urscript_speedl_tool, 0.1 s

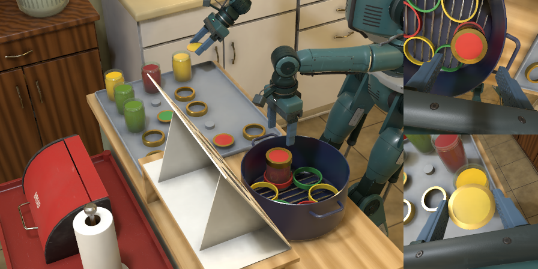R -68 1015 1860, -74 64 -20, -26 0 97, 64. L 160 955 1272, -2 100 -2, -45 1 89, 78. Base. Camera 1141, -3 60 80, 100 5 0

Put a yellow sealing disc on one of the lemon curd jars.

speedl(in_tool([0.093, 0.003, 0.128, 0.00, 0.00, 0.00]), a=5) # right
rq_move(121) # right
speedl(in_tool([-0.076, 0.229, -0.061, 0.04, -0.02, -1.64]), a=5) # left
rq_move(74) # left
set_base([0.000, 0.000, 0.00])
